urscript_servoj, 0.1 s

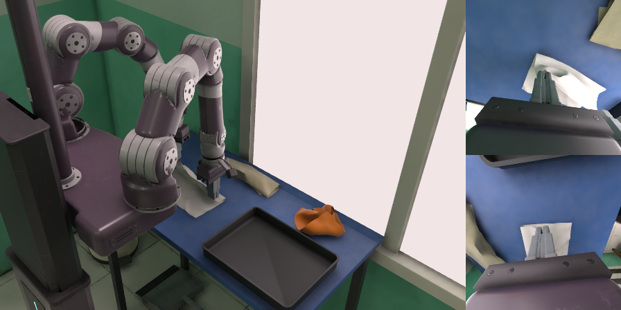R joints -21 43 31 101 -1 6 -72, 372 -68 66, 0 0 -100, -100 -7 0, 2. L joints -4 20 71 66 5 23 -164, 414 155 81, 1 -3 -100, 27 -96 3, 2. Torso joints 804. Base. Camera -444 -913 1041, 60 56 -58, 69 -72 1
servoj([-0.3701, 0.7491, 0.5337, 1.7546, -0.0126, 0.1019, -1.2624]) # right
rq_move(250) # right
servoj([-0.0772, 0.3486, 1.2405, 1.1438, 0.0827, 0.3992, -2.8654]) # left
rq_move(250) # left
set_torso([0.804])
set_base([0.000, 0.000, 0.0000])

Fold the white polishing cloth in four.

servoj([-0.3955, 0.7545, 0.5694, 1.7791, 0.0241, 0.0441, -1.2737]) # right
rq_move(240) # right
servoj([-0.0758, 0.3407, 1.2795, 1.1684, 0.0948, 0.3465, -2.8802]) # left
rq_move(242) # left
